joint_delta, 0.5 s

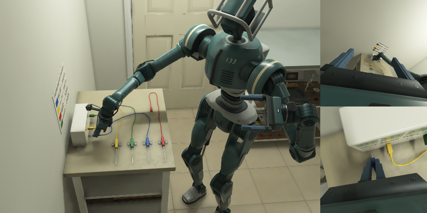R joints 56 22 -53 58 -149 78 60, 649 -266 50, 34 -23 -91, -54 -84 1, 12. L joints 3 47 54 128 -68 76 3, 354 337 461, 72 -69 -7, -64 -69 34, 110. Torso joints 488. Base. Camera 1094 806 1144, -48 -61 -63, -80 60 3

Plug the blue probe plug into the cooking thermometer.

R527497481457533479475488 L500500500500500500500500 B500500500
